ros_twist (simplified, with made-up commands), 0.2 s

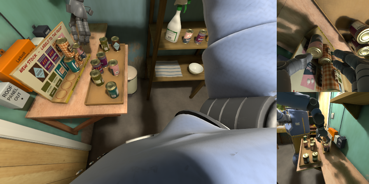R 796 29 150, -18 39 -90, -92 -39 2, 54, tips 0 -39 176, 15 37 178, -15 38 178. Base. Camera 120 -33 499, 49 -23 -84, -42 -91 0

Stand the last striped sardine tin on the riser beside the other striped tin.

twist: {linear: {x: -0.201, y: -0.048, z: 0.018}, angular: {x: 0.02, y: 0.00, z: 0.63}}
gripper: {position: 0.054}
thumb: {thumb_x: 0.000, thumb_y: 0.000, thumb_z: 0.000}
index: {index_x: 0.000, index_y: 0.000, index_z: 0.000}
middle: {middle_x: 0.000, middle_y: 0.000, middle_z: 0.000}
cmd_vel: {linear: {x: 0.000, y: 0.000}, angular: {z: 0.00}}
